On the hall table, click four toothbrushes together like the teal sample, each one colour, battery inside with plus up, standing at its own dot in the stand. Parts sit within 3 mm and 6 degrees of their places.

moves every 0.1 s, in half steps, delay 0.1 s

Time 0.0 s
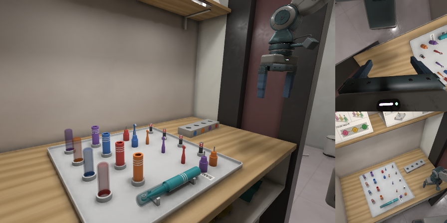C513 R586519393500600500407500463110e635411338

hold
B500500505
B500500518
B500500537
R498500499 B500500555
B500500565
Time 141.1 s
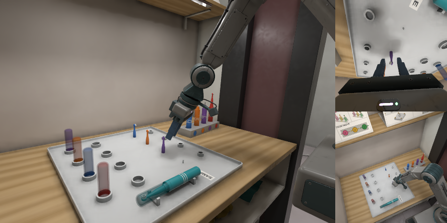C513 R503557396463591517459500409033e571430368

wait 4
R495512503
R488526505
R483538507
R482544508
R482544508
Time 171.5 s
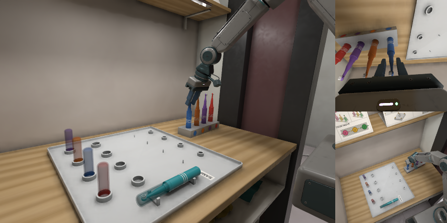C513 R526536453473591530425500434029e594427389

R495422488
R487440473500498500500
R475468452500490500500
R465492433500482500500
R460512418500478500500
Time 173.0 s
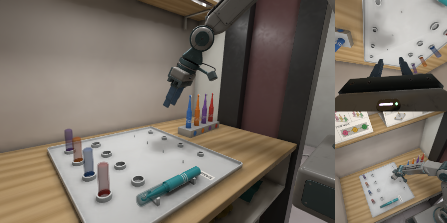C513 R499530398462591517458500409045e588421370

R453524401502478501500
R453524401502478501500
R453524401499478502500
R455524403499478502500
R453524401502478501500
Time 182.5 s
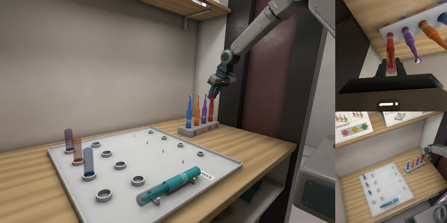C513 R560533490478590538413500451024e610432404

hold
R498512499
R500504500
R500494500
R500488500
R500484500
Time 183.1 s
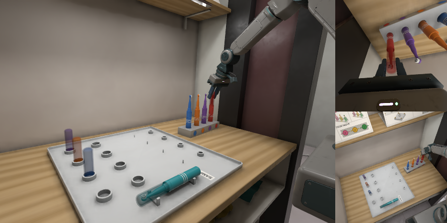C513 R560533490478590538413500451024e611432403

hold
R500496500
R500498500
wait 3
R500506500
R500510500
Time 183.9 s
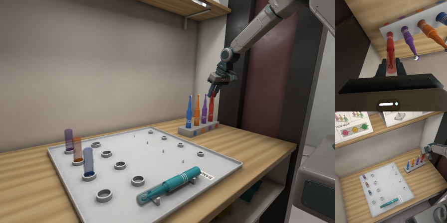C513 R560531490478590538413500451024e611432403

R500512500
R500510500
hold
R501502498500500500516
hold
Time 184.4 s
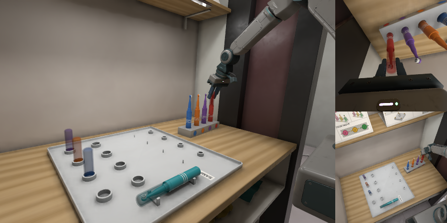C513 R560533490478590538413500451024e610433403

hold
hold
hold
hold
R500480500
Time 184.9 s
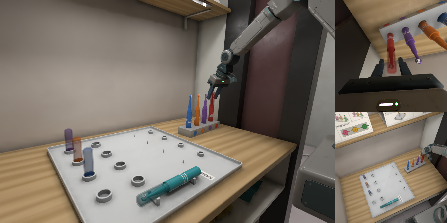C513 R560534490478590538413500451040e611432403

R500458500
R498432499
R497420495
R483428477
R466446457500498500500
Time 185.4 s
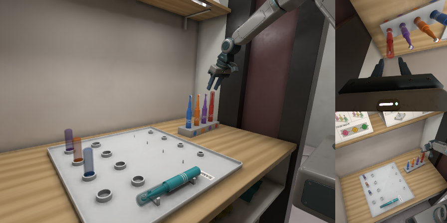C513 R559519489478590538413500451040e612428399

R449470437500494500500
R441492425500488500500
R437508420500480500500
R433516416500472500500
R431520414500474500500
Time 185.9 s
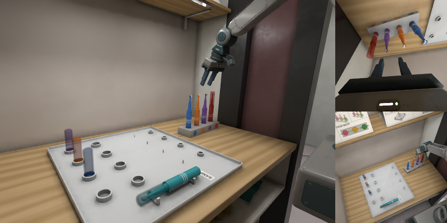C513 R545515471474590535419500441040e609423389

R431522414500478500504
R430522413500480500500
R433522413500482500500
R433522413500482500500
R433524413498482499500e474502491
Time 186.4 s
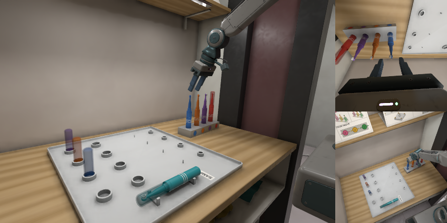C513 R527521448468590530432500427044e604421383

R431524414500482500500
R433524416499482502500
R431522411499482502500
R431522411500482500500
R433522413500482500500
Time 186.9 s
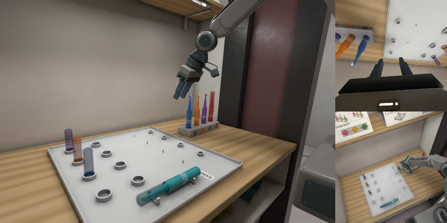C513 R509527426463590524445500417044e595422380

R431522414500482500500
R431522414500482500500
R433524413500482500500
R433524413500482500500
R433522413499480502500
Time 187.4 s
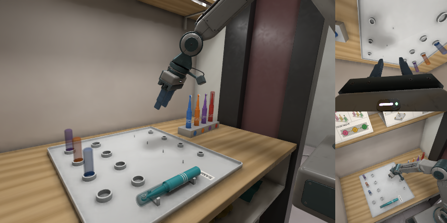C513 R493532405461590519457500410044e583425375

R433522413499480502500
R433522413500482500500
R433522413500482500500
R434522414500480500500
R436522418500474500500
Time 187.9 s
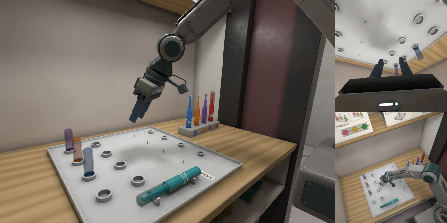C513 R473539380458590511475500403044e569431370

R437522420499470502500
R439524424499478502500e454542495
R442526429502490501500e452540479
R449526440502496501500e454538471
R457526455
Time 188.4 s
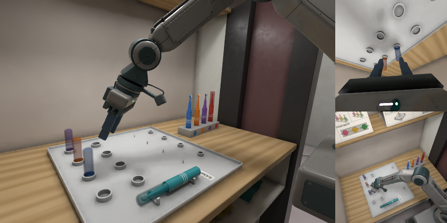C513 R459545362457590504492500400044e557442367

R471524478
R484520491
R493512499
R499504502
hold
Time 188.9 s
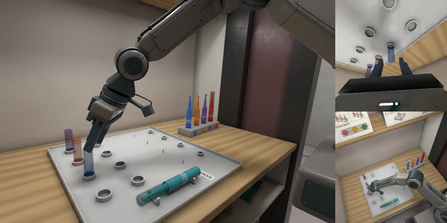C513 R452551356456590503492500400044e550448363

hold
R500500500
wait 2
R493514499
R484530500
R479544500
R479546500
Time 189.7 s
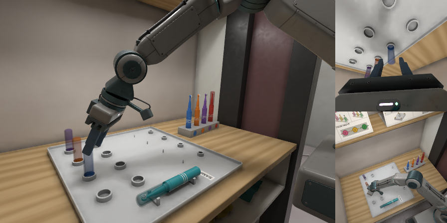C513 R451553356456590503492500400044e548450363

R483538501
R487526502
R493512502
hold
hold
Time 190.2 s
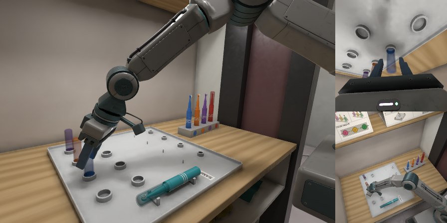C513 R446562356456590503492500400044e543458362

R501500498500500500460
R501500498500500500460
R500500500500500500464
hold
hold
hold
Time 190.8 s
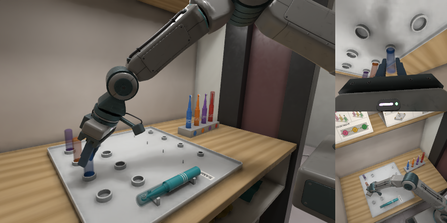C513 R446562356456590503492500400024e543458362

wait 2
R502478501
R505456504
R519434521
R534430543500502500500
R547438562498512499500
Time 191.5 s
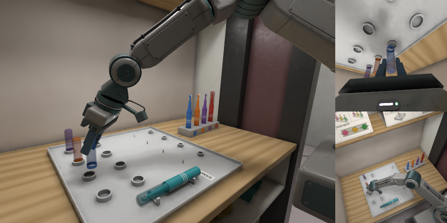C513 R448552359456590504492500400025e547453364

R558452574498522499500
R564462582500524500500
R567462587500522500500
R569462589500520500500
R569462589501520498500
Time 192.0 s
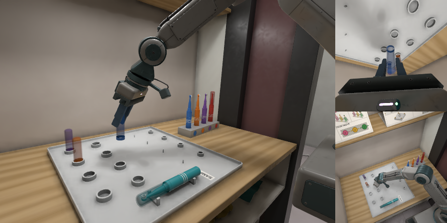C513 R464540379457590511475499403024e561438369

R570462587501520498500
R569462586500520500500
R569462589498520499500
R569462589498520499500e557474526
R569462586500518500500
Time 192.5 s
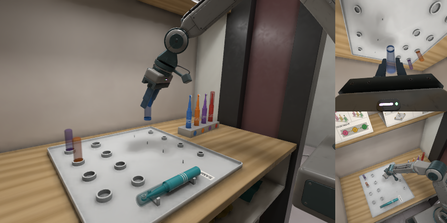C513 R482530402460590518458500409024e576429373

R569462586500518500500
R569462586500520500500
R569462589501520498500
R569462589501520498500
R567460587500520500500
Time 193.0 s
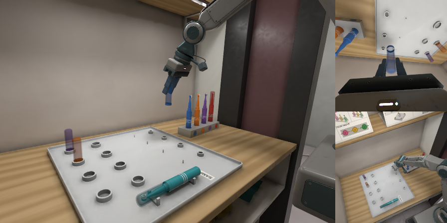C513 R500520425464590525443500418024e589423377

R569462586500520500500
R569462586500520500500
R565466580500522500500
R558470574500522500500
R547482562500516500500
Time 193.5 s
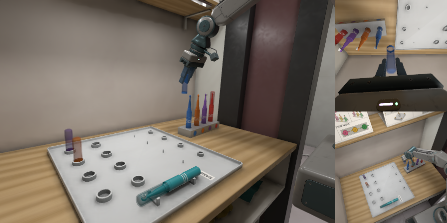C513 R518511446469590531428499430024e599420379

R538494548
R524510531
R511518512
R502516501
hold
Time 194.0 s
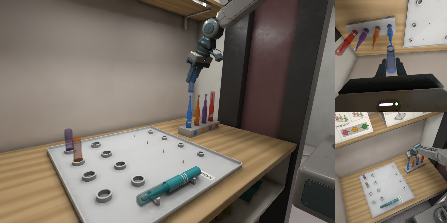C513 R525512455470590533425499434024e601421382

hold
hold
R500500500
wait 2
R500508500
R497516500
R497520500
R500520500
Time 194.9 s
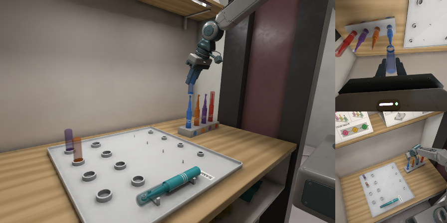C513 R525514455470590533425499434024e601421383

R500530500
R500544500
R500554500
R500552500
R501552498
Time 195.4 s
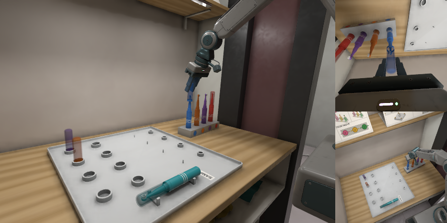C513 R524522455470590533425499434024e598424386

R500550500
R500542500
R500530500
R501516498e496506507
Re499506507
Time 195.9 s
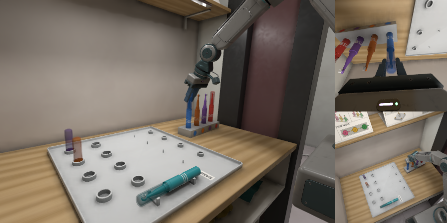C513 R524533455470590533425500434024e594427389

hold
hold
R499504502
R499494502
R499488502
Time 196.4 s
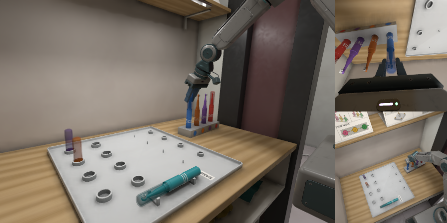C513 R524533455471590533425500434024e594427389

R500484500
hold
hold
hold
hold
hold
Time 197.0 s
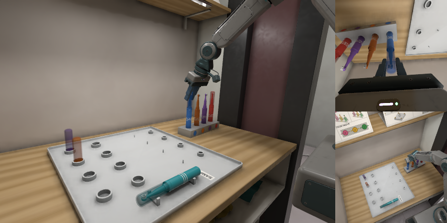C513 R524531455471590533425500434024e595426388

R500504500
R500510500
R500514500
R500510500
hold
R500504500500500500516
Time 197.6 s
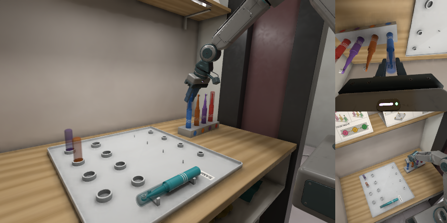C513 R524533455471590533425500434024e595427389

hold
hold
hold
R500498500
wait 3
R500480500
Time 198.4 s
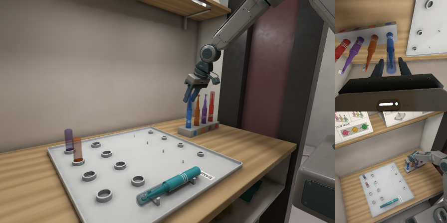C513 R524534455471590533425500434040e594427389

R500456500
R501430498
R497418495
R474430478
R453454457
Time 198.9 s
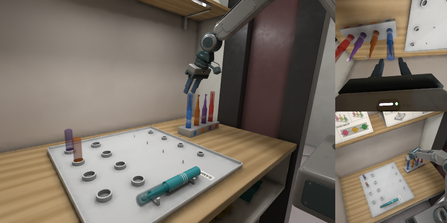C513 R524523455471590533425500434040e598423385

R433484440500490500500
R425506430500480500504
R421520426500476500500
R416528422500476500500
R415532421500478500500e458518503
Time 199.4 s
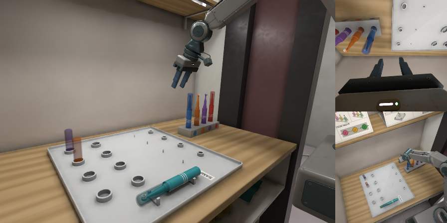C513 R508517440467590529433500426044e593423380

R418534421500480500500e455522503
R419534422500480500500
R418532421500480500500
R418532424500482500500
R418534424500482503500
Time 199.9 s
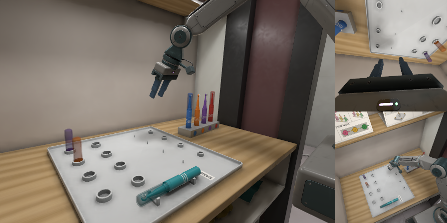C513 R486526419463590523448500414044e580429380

R418534424500482503500
R419532422500480500500
R419532422500480500500
R418534421500480500500
R418534421500478500500
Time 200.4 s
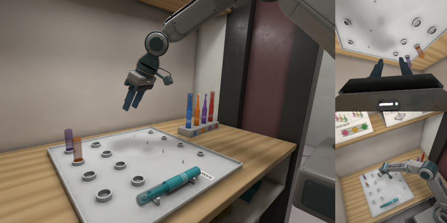C513 R464535399459590516463500407044e564439377

R418534424499474502500
R424534429499476502500
R427534434502482501500
R436534445
R449534458
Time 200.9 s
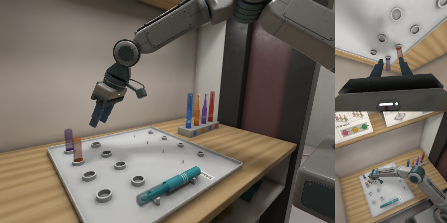C513 R445543382457590508481499402044e549454373

R467528480499500502500
R481522494
R492514501
hold
hold
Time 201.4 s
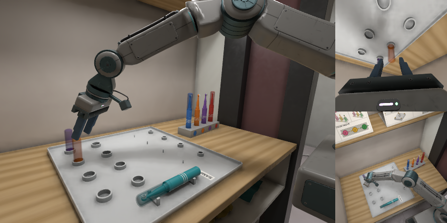C513 R435551374457590507483500401044e542464370

hold
hold
R493514499
R486530498
R479544500
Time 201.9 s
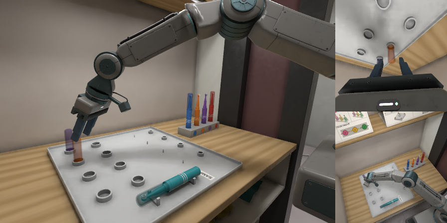C513 R434553374457590507483500401044e542464370

R479544503
R483536504
R487524502
R493512502
hold
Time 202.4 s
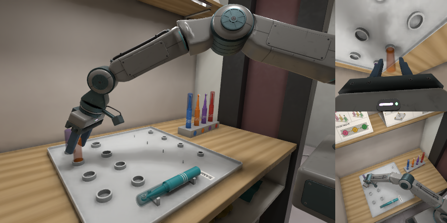C513 R430562375457590507483500401044e537475369

hold
R500498500500500500460
R500500500500500500460
R500500500500500500467
hold
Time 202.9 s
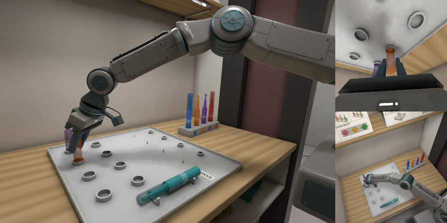C513 R430562375457590507483500401024e537475369

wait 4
R500480500
R506456502
R523434517
R542426537e542430534
R561428555e556422546
R573438563498502499500e563422544
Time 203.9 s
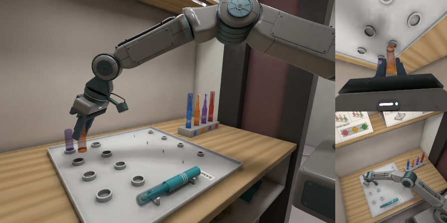C513 R434550378456590507483500401024e542465372

R580448566498514499500e562424530
R580452569500526500500e560426513
R582456573501530498500
R582458573501528498500
R583460575498524499500
